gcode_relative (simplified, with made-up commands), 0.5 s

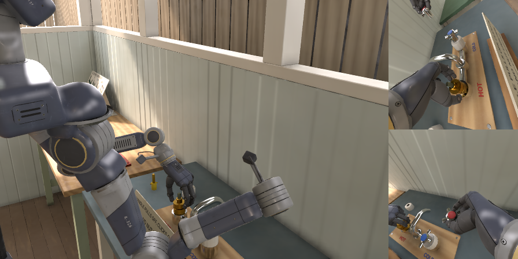R 481 -347 220, 8 71 -70, 99 -11 0, 13, tips 15 27 124, 16 64 125, 6 45 62, -10 43 55, -22 42 51. L 469 -49 91, 0 1 -100, -21 98 1, 46, tips 15 -16 125, 24 -78 125, 6 -78 126, -10 -41 63, -21 -39 58. Base. Camera -197 -841 740, 64 69 -35, 73 -68 0

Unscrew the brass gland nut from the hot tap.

T1 G91 G1 X0.0 Y0.0 Z0.0 A0.0 B0.0 C0.0 S0.2
T2 G91 G1 X0.5 Y-0.6 Z0.3 A0.1 B-0.4 C-56.4 S46.5
T2 M100 (ring) 0.1 1.4 2.0
